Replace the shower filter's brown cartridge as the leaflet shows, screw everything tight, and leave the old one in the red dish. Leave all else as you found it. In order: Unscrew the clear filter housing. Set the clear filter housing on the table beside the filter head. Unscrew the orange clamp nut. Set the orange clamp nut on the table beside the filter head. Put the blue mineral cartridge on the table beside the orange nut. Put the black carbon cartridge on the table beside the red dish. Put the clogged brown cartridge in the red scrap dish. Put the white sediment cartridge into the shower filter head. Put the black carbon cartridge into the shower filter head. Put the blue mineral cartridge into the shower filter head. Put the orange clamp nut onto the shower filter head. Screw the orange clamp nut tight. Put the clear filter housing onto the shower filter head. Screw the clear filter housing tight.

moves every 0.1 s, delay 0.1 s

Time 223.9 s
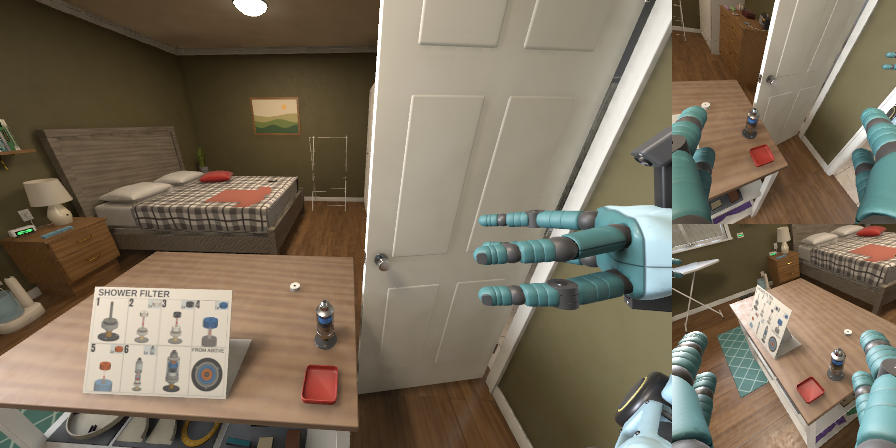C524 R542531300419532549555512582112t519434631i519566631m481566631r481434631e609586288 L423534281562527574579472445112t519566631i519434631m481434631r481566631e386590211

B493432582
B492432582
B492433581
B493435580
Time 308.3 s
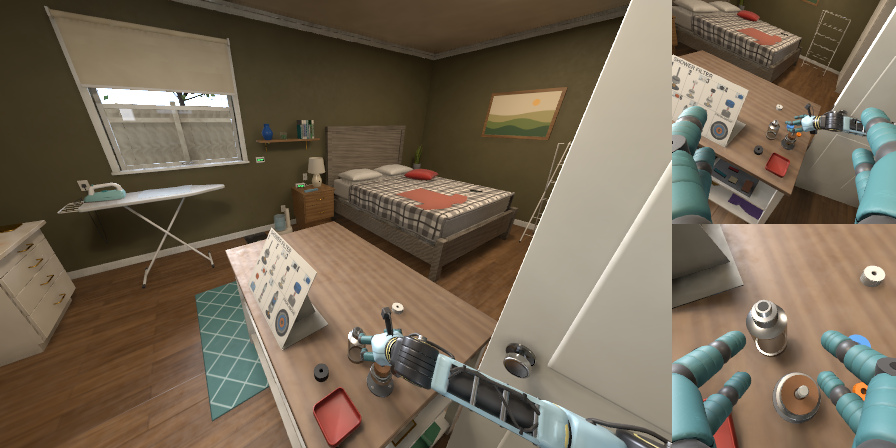C524 R531641355486568572598501519056t519464631i519536631m481536631r481464631e602602273 L423534281562527574578472444112t519566631i519434631m481434631r481566631e382590214

R509546498
R503535498
R501523498
R500511498
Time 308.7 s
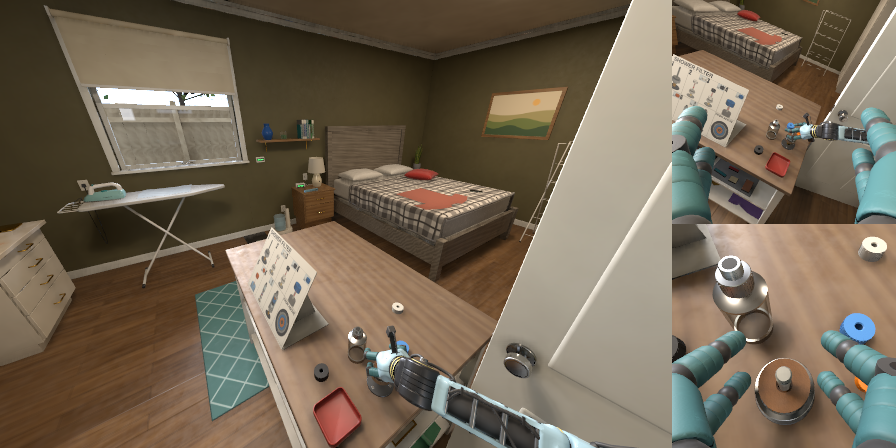C524 R533654355487568572599500517056t519464631i519536631m481536631r481464631e601606269 L423534281562527574579472445112t519566631i519434631m481434631r481566631e382590213

hold
hold
hold
R501500499t500507500i500495500m500495500r500505500
Rt500510500
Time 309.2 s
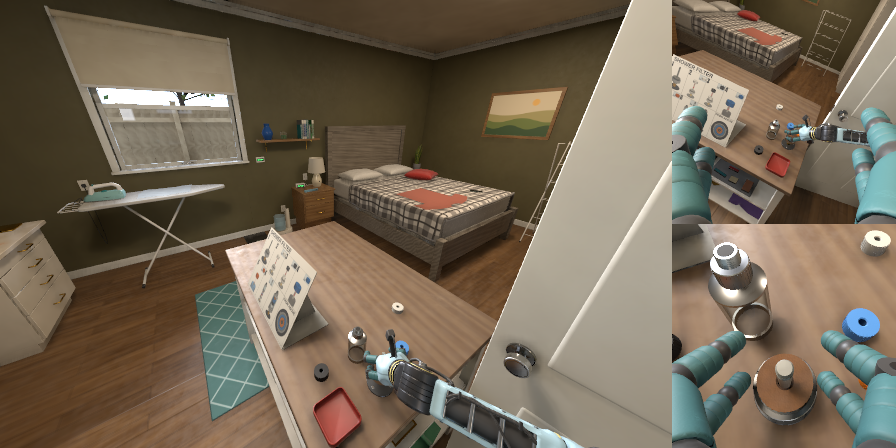C524 R533656354488568572599500517054t519465631i519535631m481535631r481465631e600607269 L423534281562527574579472445112t519566631i519434631m481434631r481566631e382590213

Rt500505500i500495500m500495500r500505500
Rt500505500i500495500m500495500r500505500
Ri500495500m500495500r500505500
Ri500498500m500498500r500502500
